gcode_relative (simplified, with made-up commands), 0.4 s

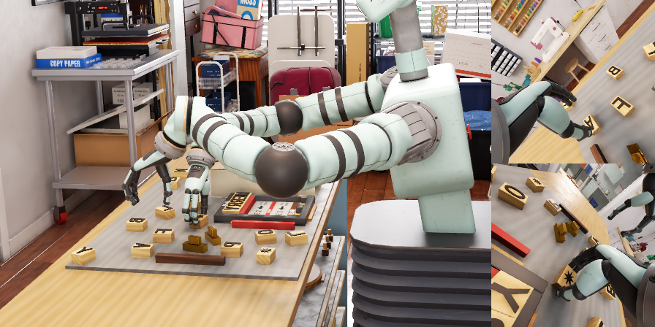R 528 113 32, 0 0 -100, 17 99 0, 38, tips 13 12 105, 18 62 106, 4 62 105. L 580 275 122, 0 0 -100, -100 1 0, 53, tips 13 -6 105, 18 -72 106, 4 -72 106. Base. Camera 42 1784 617, 21 -94 -26, -98 -21 -3

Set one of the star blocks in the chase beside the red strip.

T1 G91 G1 X-1.7 Y-1.8 Z15.2 A-0.1 B0.1 C-0.5 S21.2
T1 M100 (thumb) 0.9 7.1 -1.9
T1 M100 (index) 0.0 -3.2 -1.7
T1 M100 (middle) -0.5 -0.8 -0.8
